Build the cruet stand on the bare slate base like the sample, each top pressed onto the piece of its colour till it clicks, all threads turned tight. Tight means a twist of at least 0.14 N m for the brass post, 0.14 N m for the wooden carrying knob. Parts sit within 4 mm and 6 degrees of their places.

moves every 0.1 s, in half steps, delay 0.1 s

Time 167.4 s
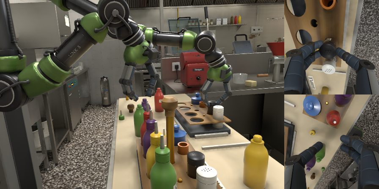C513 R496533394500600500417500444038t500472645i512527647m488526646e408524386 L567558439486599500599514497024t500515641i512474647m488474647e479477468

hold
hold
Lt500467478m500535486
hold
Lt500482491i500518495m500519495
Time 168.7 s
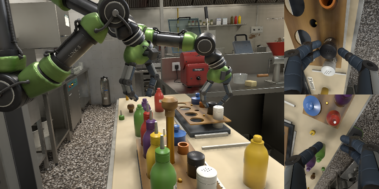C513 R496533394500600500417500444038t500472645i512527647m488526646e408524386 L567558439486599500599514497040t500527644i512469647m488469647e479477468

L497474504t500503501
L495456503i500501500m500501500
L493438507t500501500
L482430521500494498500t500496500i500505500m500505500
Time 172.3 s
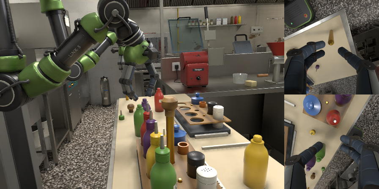C513 R496533394500600500417500444038t500472645i512527647m488526646e409524386 L474534562500600500540500592027t500523645i512478646m488478647e408523501

hold
hold
hold
hold
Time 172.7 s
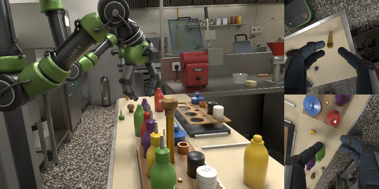C513 R496533394500600500417500444038t500472645i512527647m488526646e409524386 L474535562500600500540500592027t500523645i512478646m488478647e408524500

hold
hold
L501498496
hold
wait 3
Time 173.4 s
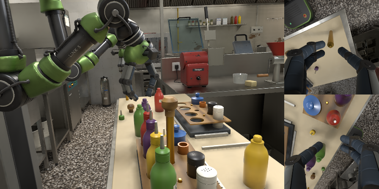C513 R496533394500600500417500444038t500472645i512527647m488526646e409524386 L474535561500600500540500592027t500523645i512478646m488478647e408524500

L496510499
L496522497t500496500i500503500m500504499
L496538497t500498499i500501500m500503499
L498546498t500493498i500505499m500507498
L498548500t500499500i500500501m500500501
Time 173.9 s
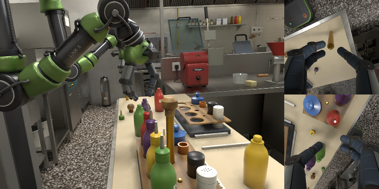C513 R496533394500600500417500444038t500472645i512527647m488526646e409524386 L474539561500600500540500592023t500520645i512479646m488480646e406524499

L498544500t500495499i500504499m500504499
L498530500t500501502i500501501m500499501
Lt500497499i500504499m500503499
Lt500502501i500500501m500499501
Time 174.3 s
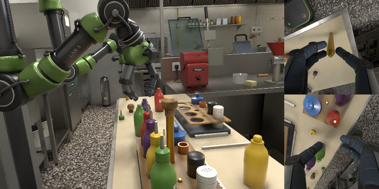C513 R496533394500600500417500444038t500472645i512527647m488526646e409524386 L474545561500600500540500592018t500517645i512482646m488483646e404524497

L498502500t500497500i500503500m500503500
Li500504501m500503501
Lm500504500
Li500502500m500501500
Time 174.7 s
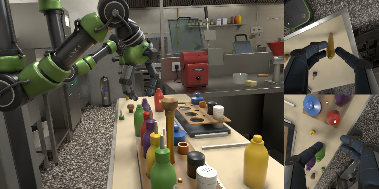C513 R496533394500600500417500444038t500472645i512527647m488526646e409524386 L474546561500600500540500592013t500515645i512485647m488485647e404524497

Lt500496499i500503499m500504499
Lt500490496i500508497m500508497
L498496500t500490496i500508497
L498484500m500508497
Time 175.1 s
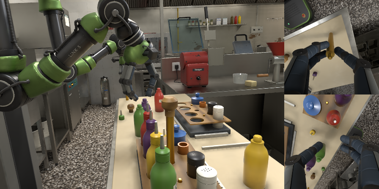C513 R496533394500600500417500444038t500472645i512527647m488526646e409524386 L474546561500600500540500592008t500513644i512488646m488487646e404524497

L498468500t500490496i500508497m500509497
L498446498
L501428496t500488495i500509496m500510496
L506422487500502500500t500487494i500511495m500512495
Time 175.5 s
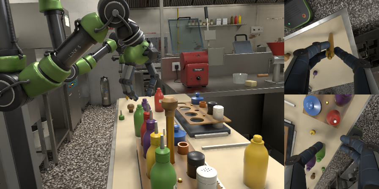C513 R496533394500600500417500444038t500472645i512527647m488526646e409524386 L474541561500600500540500592007t500512644i512488646m488487646e406524499

L516428474500506500500
L534448453500512500500
L552472432500516500500
L567494414500520500500
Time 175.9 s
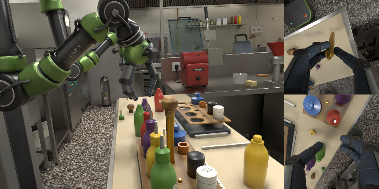C513 R496533394500600500417500444038t500472645i512527647m488526646e409524386 L478531557500600500543500590007t500512644i512488646m488487646e410523501

L573510403498522500500
L575520401498524500500
L571522404498524500500
L560520421500520498500
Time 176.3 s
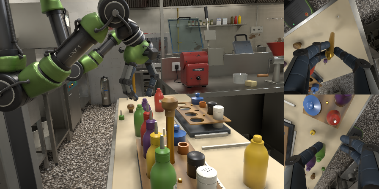C513 R496533394500600500417500444038t500472645i512527647m488526646e409524386 L489533543499600500554500584007t500512644i512488646m488487646e413523500

L545514439500514498500
L529508462
L514502480498504500500
hold
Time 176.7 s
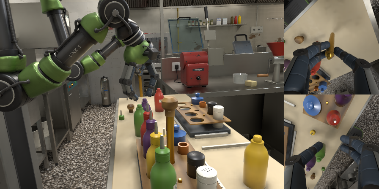C513 R496533394500600500417500444038t500472645i512527647m488526646e409524386 L497536533500600500560500580007t500512644i512488646m488487646e414523499

hold
hold
B499501500
B491504500
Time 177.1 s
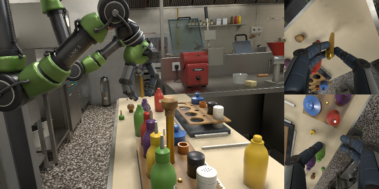C513 R496533394500600500417500444038t500472645i512527647m488526646e409524386 L497536533500600500561500580007t500512644i512488646m488487646e414523500

B479510500
B470515501
B471515501
B481509500
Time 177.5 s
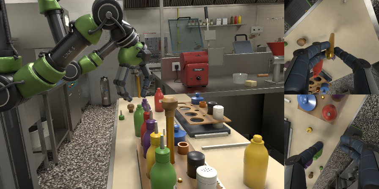C513 R485533399500600500417500444038t500472645i512527647m488526646e397524391 L485536537500600500560500580007t500512644i512488646m488487646e402523504

hold
hold
hold
hold
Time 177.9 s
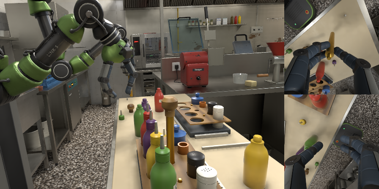C513 R483533400500600500417500444038t500472645i512527647m488526646e396524391 L484536538500600500560500580007t500512644i512488646m488487646e402523504

L492496501
hold
hold
hold
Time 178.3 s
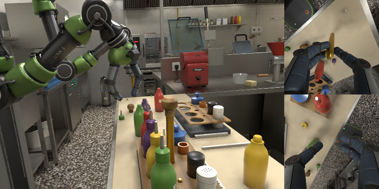C513 R483533399500600500417500444038t500472645i512527647m488526646e396524391 L484536538500600500561500580007t500512644i512488646m488487646e401523504

hold
hold
hold
hold
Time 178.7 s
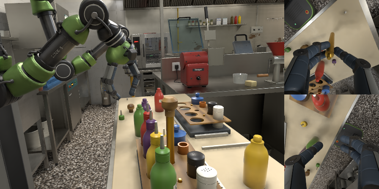C513 R484533399500600500417500444038t500472645i512527647m488526646e396524391 L485536538500600500561500580007t500512644i512488646m488487646e402523504

hold
L499472496t500488495i500510496m500513494
R498498500 L509450485
L531428463
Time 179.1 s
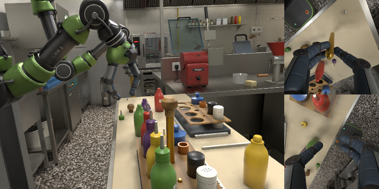C513 R483533399500600500417500444038t500472645i512527647m488526646e396524391 L485533537500600500560500580007t500512644i512489646m488487646e403523505

L551418438
L567418418
L573422403
L578428396
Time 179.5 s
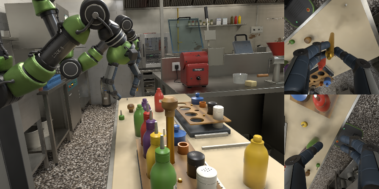C513 R484533399500600500417500444038t500472645i512527647m488526646e396524391 L494521526500600500561500580007t500512644i512489646m488488646e417520504

L579434392
L583440390500502500500
L585448391
L588458389
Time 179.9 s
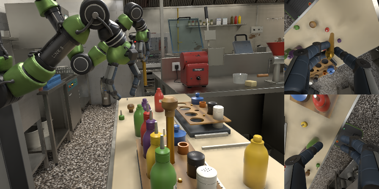C513 R484533399500600500417500444038t500472645i512527647m488526646e396524391 L506513512499600500561500579007t500512644i512489646m488488646e433513499

L588468387
L588480385
L589492383
L589504383
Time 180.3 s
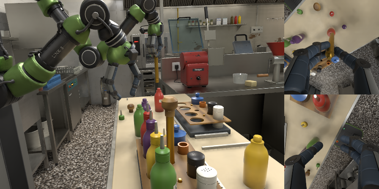C513 R484533399500600500417500444038t500472645i512527647m488526646e396524391 L522509492499600500561500579007t500512644i512489646m488488646e445505490

L588514385
L588522387498502500500
L588528389
L588534389496502499500
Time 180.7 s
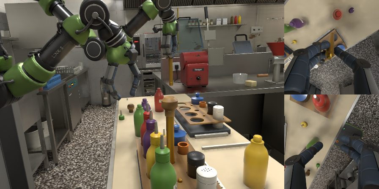C513 R484533399500600500417500444038t500472645i512527647m488526646e396524391 L535511476499600500562501579007t500512644i512489646m488488646e453496482

L585540391
L580552400496500499500
L570562412496500499500
L547568439
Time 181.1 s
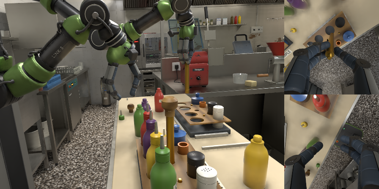C513 R484533399500600500417500444038t500472645i512527647m488526646e396524391 L549519459498600499562502579007t500512644i512489646m488488646e462483473

L524564467
L508546489
hold
L498508502
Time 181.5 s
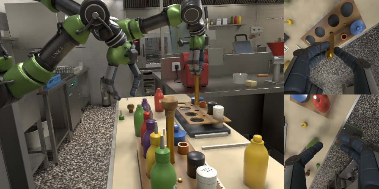C513 R484533399500600500417500444038t500472645i512527647m488526646e396524391 L554529452498600498562503578007t500512644i512489646m488488646e464479471

hold
hold
hold
hold
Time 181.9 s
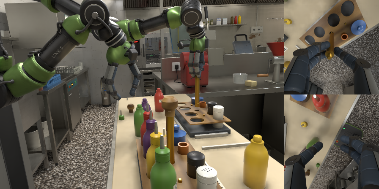C513 R484533399500600500417500444038t500472645i512527647m488526646e396524391 L554529452498600498562503578007t500512644i512489646m488488646e464480471

hold
L497496506
hold
hold
hold
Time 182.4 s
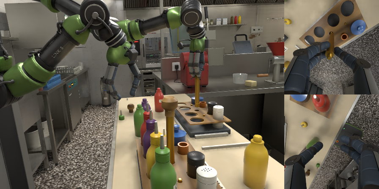C513 R484533399500600500417500444038t500472645i512527647m488526646e396524391 L554529453498600498562503578007t500512644i512489646m488488646e464480472

hold
L494502499
L492508497
L490514496
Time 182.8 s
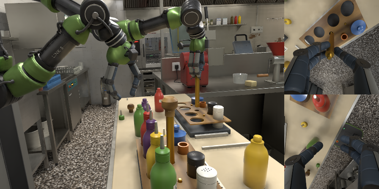C513 R484533399500600500417500444038t500472645i512527647m488526646e396524391 L554530452498600498562503578007t500512644i512489646m488488646e463480472

L492518499
L496520501
L496518501
L498512502
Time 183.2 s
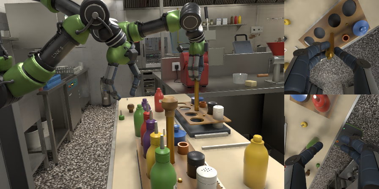C513 R484533399500600500417500444038t500472645i512527647m488526646e396524391 L553534452498600498562503578007t500512644i512489646m488488646e463481471

hold
hold
hold
hold
L497500504498500502500
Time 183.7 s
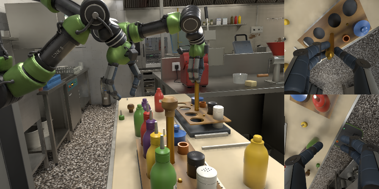C513 R484533399500600500417500444038t500472645i512527647m488526646e396524391 L554535452498600498562503578007t500512644i512489646m488488646e463481471

L499504506498502502500
L499508506498512502500
L499510504498526502500
L498512502498550502500
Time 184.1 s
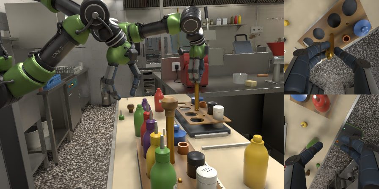C513 R484533399500600500417500444038t500472645i512527647m488526646e396524391 L554536452497600497566504575007t500512644i512489646m488488646e463481472

L498510500498574500500
L498508500500592500500
L498502500500600498500
L500500500500602498500
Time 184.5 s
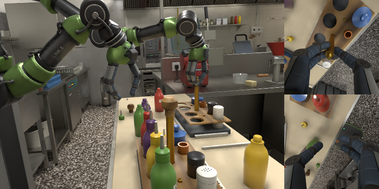C513 R484533399500600500417500444038t500472645i512527647m488526646e396524391 L554538452495600499592505540007t500512644i512489646m488488646e459488475

L500500500498598498500
L500498500498572498500
L500496502498542498500
hold
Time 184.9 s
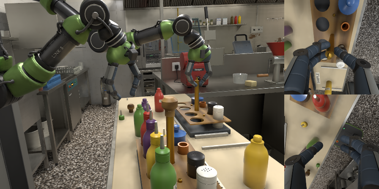C513 R484533399500600500417500444038t500472645i512527647m488526646e396524391 L554538452496600500600504496007t500512644i512488646m488488646e457491479

hold
hold
L496496501
L496498501
L496504501
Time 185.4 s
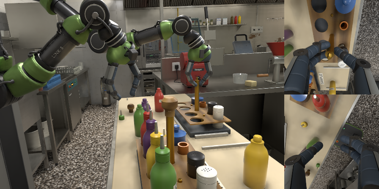C513 R484533399500600500417500444038t500472645i512527647m488526646e396524391 L554538452496600500600504495007t500512644i512488646m488488646e457492479

L496510501500502500500
L496510501500506500500
L498504502500510500500t500491497i500508497m500510496
L498500502500510500500t500497499i500502499m500503499
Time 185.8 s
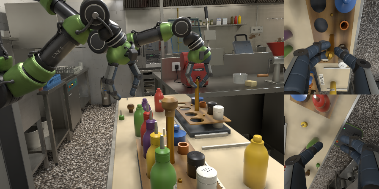C513 R484533399500600500417500444038t500472645i512527647m488526646e396524391 L554540451496600500600504493007t500512644i512489646m488488646e457492479

Lt500501500i500499500m500499500
Lt500502500i500497500m500498500
Lt500503500i500496500m500496500
Lt500504500i500495500m500496500
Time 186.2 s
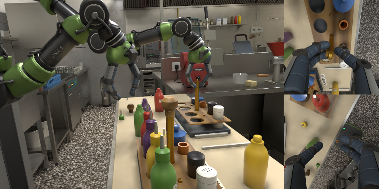C513 R484533399500600500417500444038t500472645i512527647m488526646e396524391 L554540451496600500599504490012t500515645i512486646m488485646e457492479

Lm500496500
Lt500502500i500498500
L496498501500496502500t500502500i500498500
L497496504497470518500i500498500m500499500
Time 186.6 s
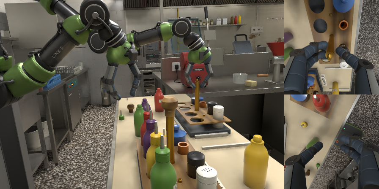C513 R484533399500600500417500444038t500472645i512527647m488526646e396524391 L554540452495600500599505491019t500518645i512483646m488482646e457492479

L499494504496442534500t500502501
L501492504493412541500t500502501
L499492506492386533500i500499501
L495494507492364521500m500499500
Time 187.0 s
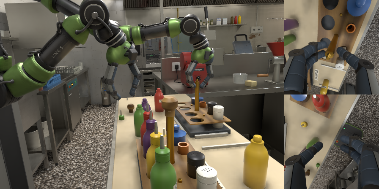C513 R484533399500600500417500444038t500472645i512527647m488526646e396524391 L554540452478597489590525536022t500520646i512481646m488481646e467478477

L492494509494352509500
L492494509498348502500
L490496509500346500500
L491498507500344500500
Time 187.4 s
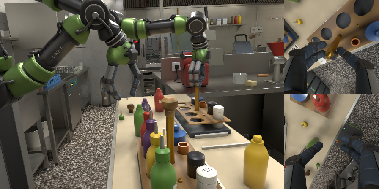C513 R484533399500600500417500444038t500472645i512527647m488526646e396524391 L553539452489596474543528586023t500520646i512480647m488480646e469473477

L491498505500344502500
L493498503500344502500
L491498503500346502500
L489498502500346502500
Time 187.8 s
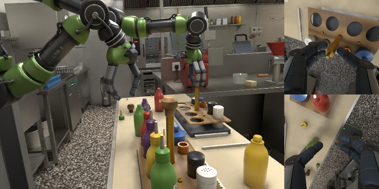C513 R484533399500600500417500444038t500472645i512527647m488526646e396524391 L554539452512596473464529589023t500520646i512480647m488480646e470471476

L490496500498346502500
L490496500498344502500
L490496498498344502500
L492498499497344504500
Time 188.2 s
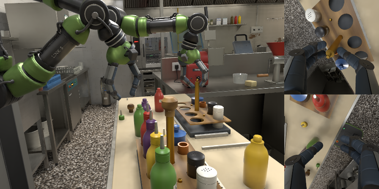C513 R484533399500600500417500444038t500472645i512527647m488526646e396524391 L553539451528595490410530532023t500520646i512480647m488480646e471470476

L494498497497344504500
L494498497497344504500
L496498497497344504500
L496498497498344502500
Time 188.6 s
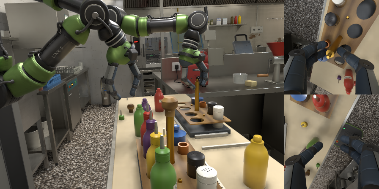C513 R484533399500600500417500444038t500472645i512527647m488526646e396524391 L553539451526596513416529454023t500520646i512480647m488480646e471470477

L498496498496344501500
L498498498496346501500
L500498498496346501500
L500498500496346501500
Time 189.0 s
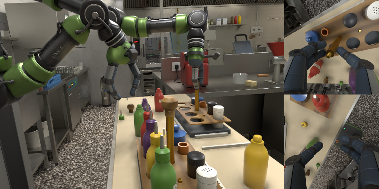C513 R484533399500600500417500444038t500472645i512527647m488526646e396524391 L554539451504596528489528405023t500520646i512480647m488480646e470471477

L502498500496344499500
L502498502496344499500
L502498502496344499500
L502498502496362499500
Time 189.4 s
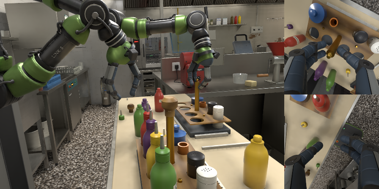C513 R484533399500600500417500444038t500472645i512527647m488526646e396524391 L554539451484596523556527422023t500520646i512480647m488480646e469473477

L502498500496406497500
L500498500498450498500
hold
hold
